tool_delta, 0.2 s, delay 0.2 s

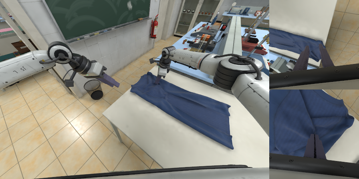R 178 490 524, -5 99 13, 21 -12 97, 3. L -112 352 354, 52 82 24, -82 39 43, 33. Base. Head -3 48. Camera 1332, 0 74 67, 100 0 0

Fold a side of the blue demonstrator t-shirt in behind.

R500497504500500500510 L500500500 B500500500
